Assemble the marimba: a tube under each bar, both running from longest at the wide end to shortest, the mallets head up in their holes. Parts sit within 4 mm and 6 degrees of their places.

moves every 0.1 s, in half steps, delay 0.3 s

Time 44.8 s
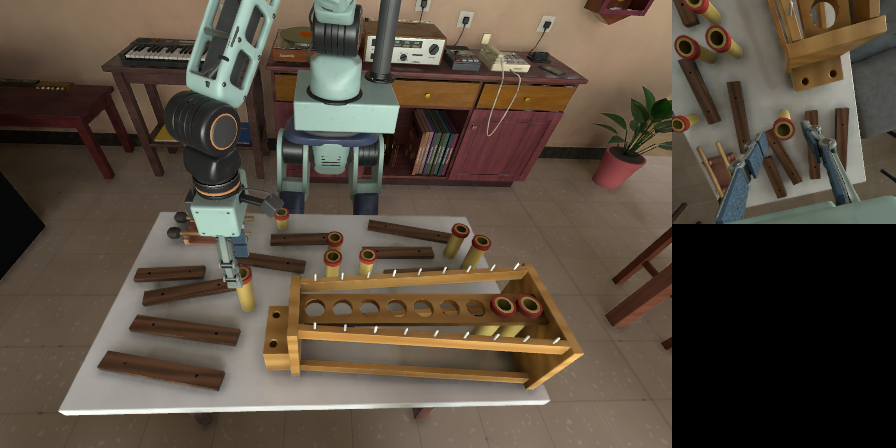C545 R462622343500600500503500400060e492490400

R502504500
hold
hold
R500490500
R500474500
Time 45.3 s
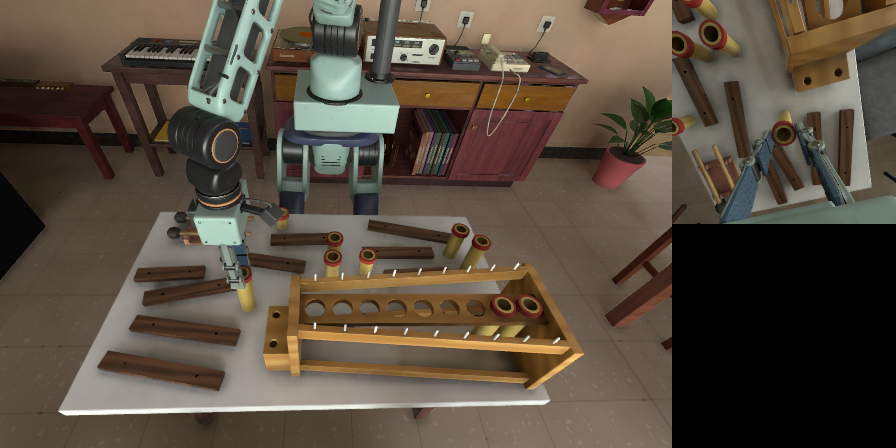C545 R462625343500600501503501400039e491493397

R500446500e514472523
R500422500e519462532
R500404500e516458541
R502396500e514458545
R506398499e514464543
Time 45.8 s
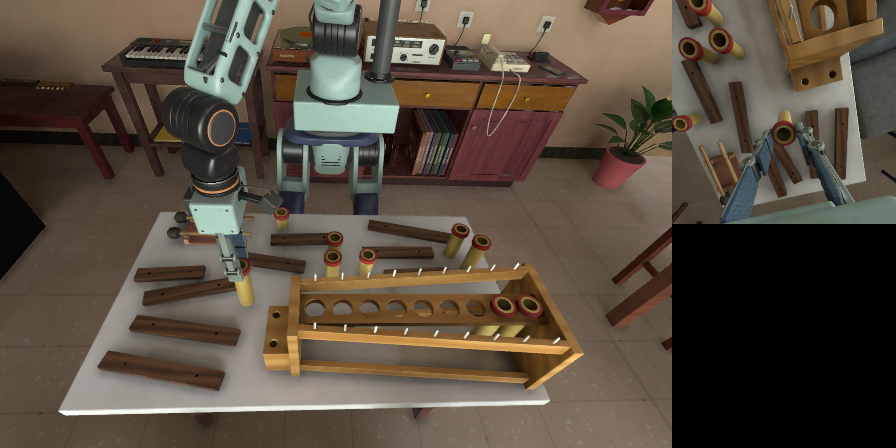C545 R462617343500600500504500400039e492489400

R518402496
R541416492
R565428488
R585446484
R595458483
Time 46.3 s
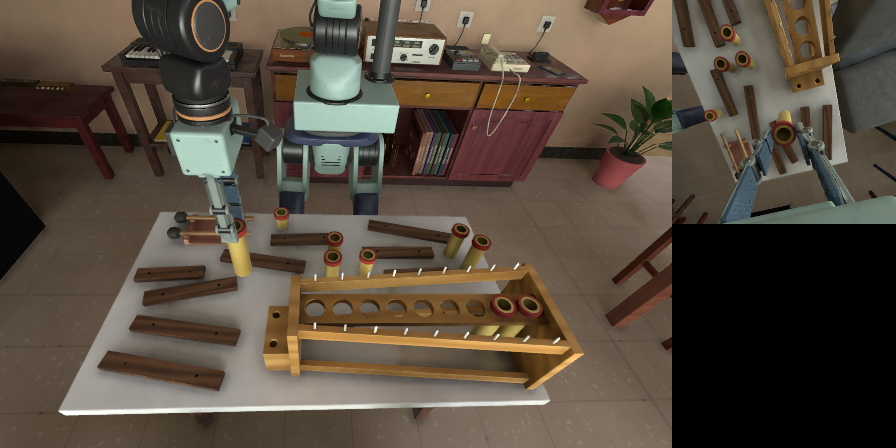C545 R465590343500600500503500400039e496479412

R601468480
R603476480
R603484480
R605486480498500498500
R605486482e538504498
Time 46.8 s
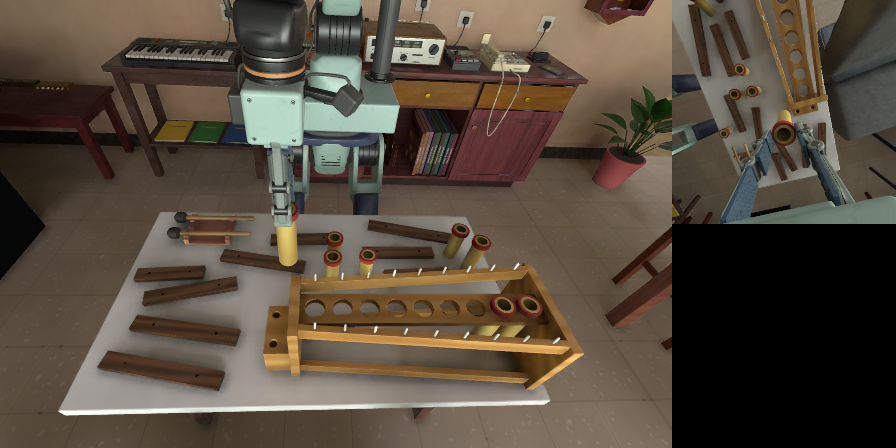C545 R486578339499600501504501400039e505474418

R603486482
R605488480
R603490480
R603490482
R603492482
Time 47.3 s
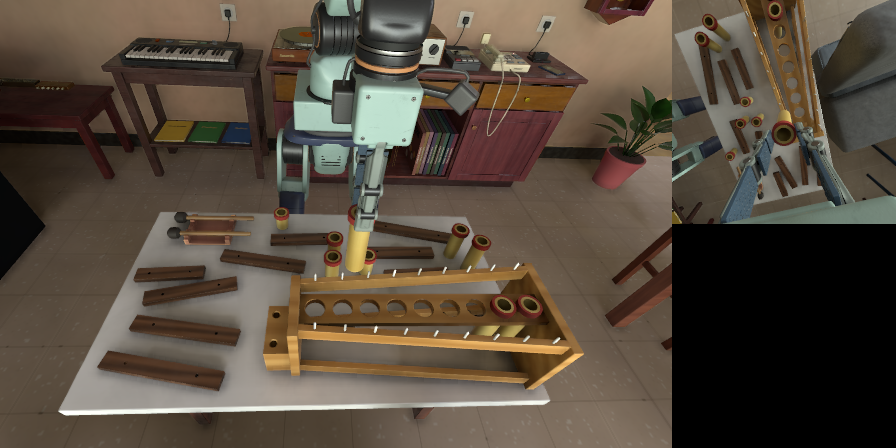C545 R517573334500600500503500400039e514475418

R605496480
R603500480
R605506480
R599514483
R585528486e546538478
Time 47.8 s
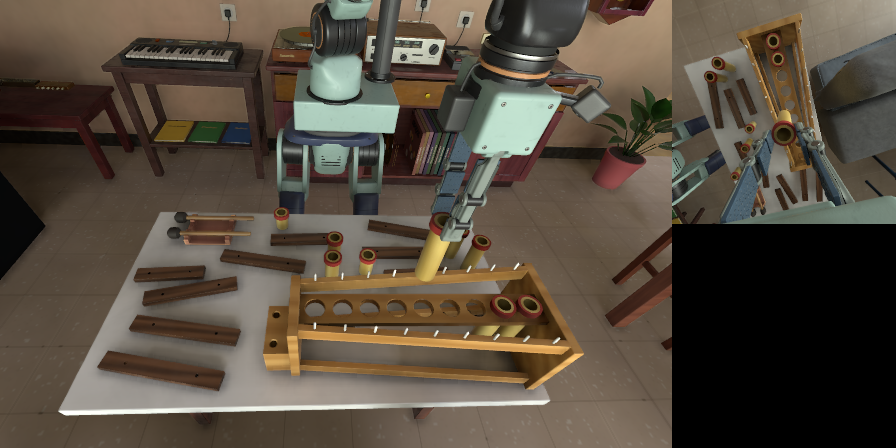C545 R546571329500600500503500400039e524481413

R567540488
R539546492
R516548496
R502536500
R498522500
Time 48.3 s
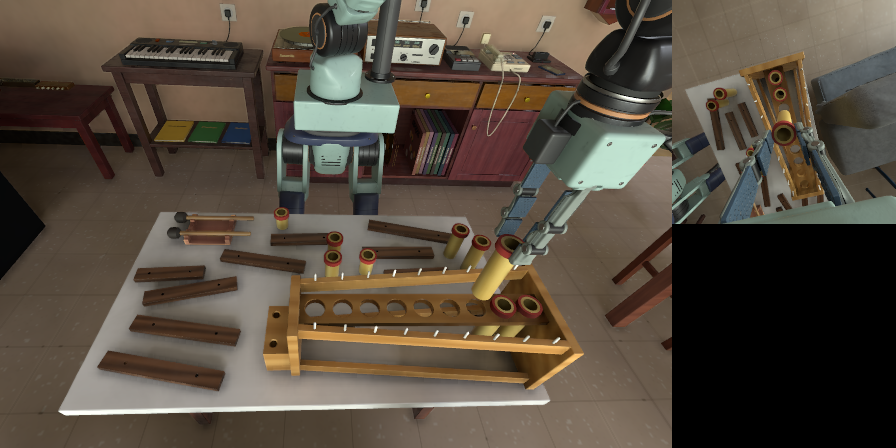C545 R568578325500600500503500400039e536491406

R498510498
hold
R500500500
hold
hold
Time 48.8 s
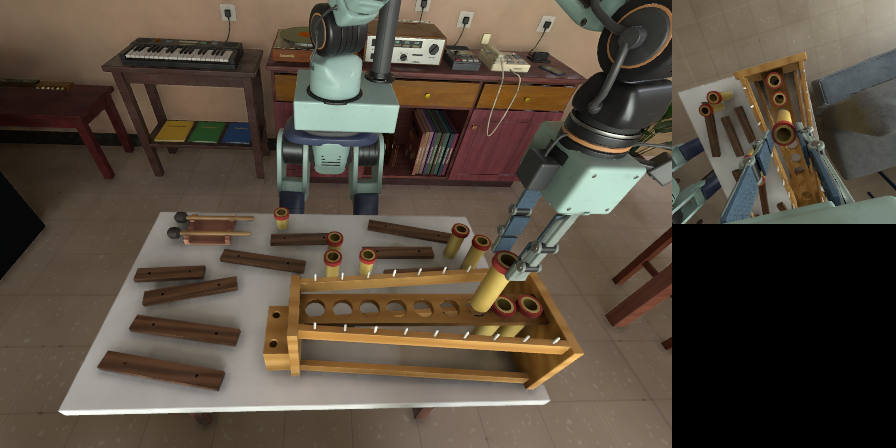C545 R569585325500600500503500400039e538493404

hold
R500508500
R500514502
R500520502
R502522500
R500530500
R500542500
R500560498
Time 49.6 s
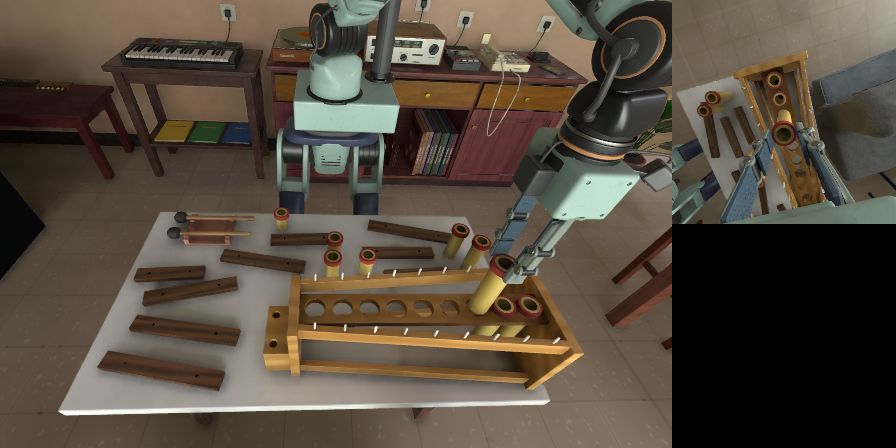C545 R569588325500600500503500400039e538494404

R500574500
R500572500
R498566500498500500500
R498550500
R500536500
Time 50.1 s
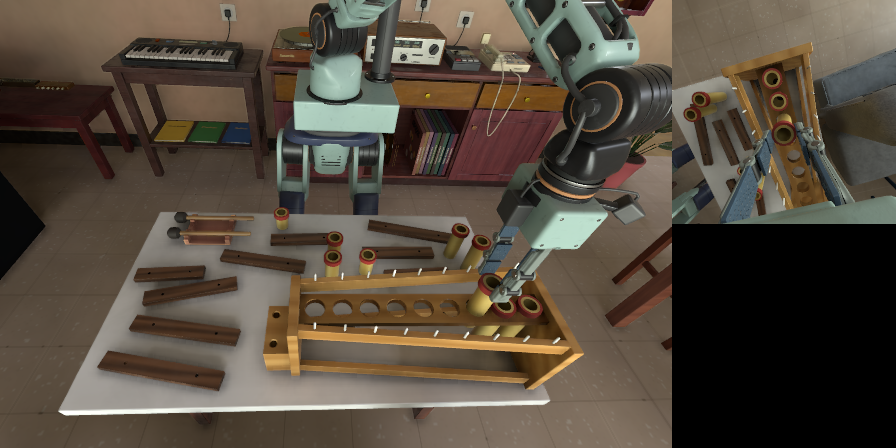C545 R569602325500600500503500400039e539498401

R500522500
R500514500
R500506498
hold
hold
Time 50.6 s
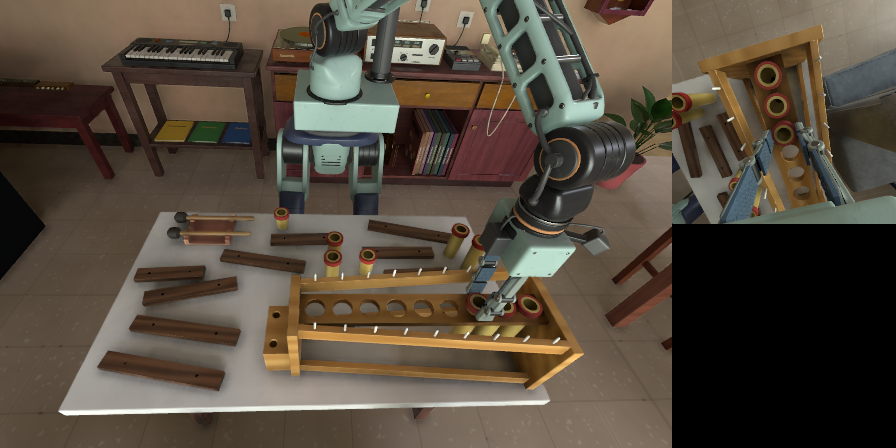C545 R569615325500600500503500400039e541503398

R500500500500500500510
R500500500500500500506
hold
hold
R500496500
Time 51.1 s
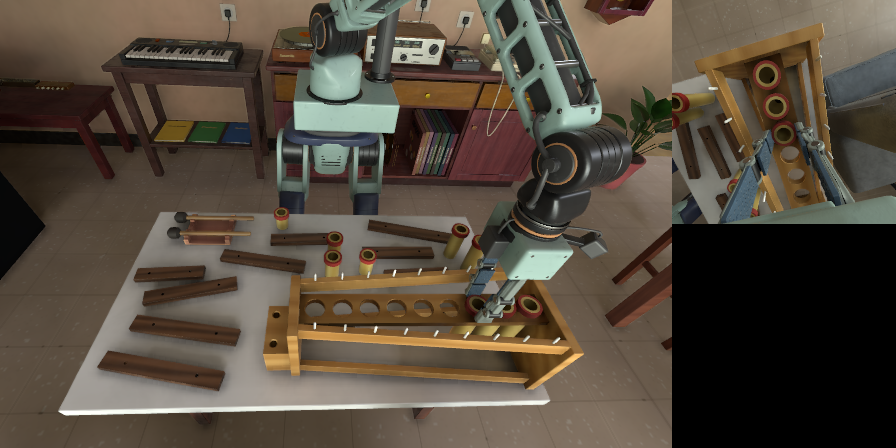C545 R569615325500600500503500400039e541504397

R500486500
R500472502500500500515
R502454504
R505442510e502474522
R515444531
